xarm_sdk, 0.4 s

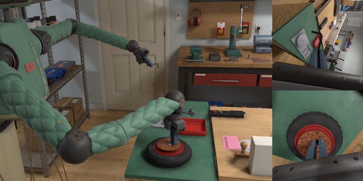R 847 -154 84, 0 0 -100, 54 -84 0, 9. L 716 531 252, 63 -60 -48, 28 -40 87, 4. Base. Camera 798 -1341 809, -9 93 -37, 100 9 -4
right.set_servo_cartesian([847.0, -154.2, 84.1, 179.9, 0.1, 32.6])
right.set_gripper_position(67)
left.set_servo_cartesian([716.5, 530.8, 251.7, 118.9, -4.7, 43.8])
left.set_gripper_position(33)
base.move(0.0, 0.0, 0.0)

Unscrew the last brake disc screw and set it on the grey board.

right.set_servo_cartesian([847.3, -153.7, 84.5, 179.9, 0.4, 84.5])
right.set_gripper_position(0)
left.set_servo_cartesian([717.0, 531.2, 251.7, 118.9, -4.7, 43.9])
left.set_gripper_position(0)
base.move(0.1, 0.0, 0.0)
